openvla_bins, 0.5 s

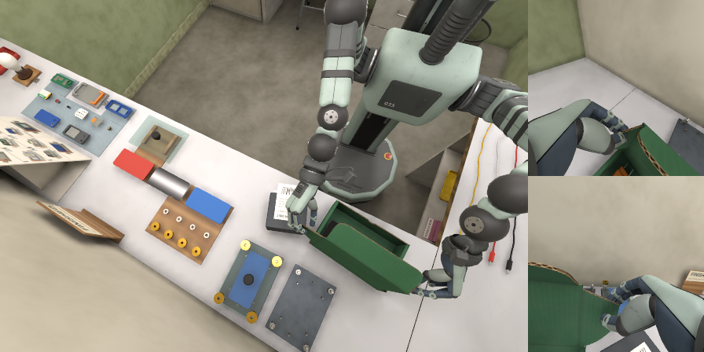R 109 127 614, 28 84 47, -85 44 -29, 17, tips 13 24 104, 20 54 105, 6 54 105, -8 34 55. L 343 253 547, -67 45 59, -56 -83 0, 0, tips 11 -33 104, 19 -42 105, 5 -46 106, -9 -36 47. Base. Camera 809, -6 -34 -94

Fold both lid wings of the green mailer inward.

126 127 128 127 127 126 12 128 131 128 128 123 128 128 123 128 128 128 128 128 128 128 128 128 128 0 128 128 128 128 128 128 128 128 128 128 128 128 128 128 128
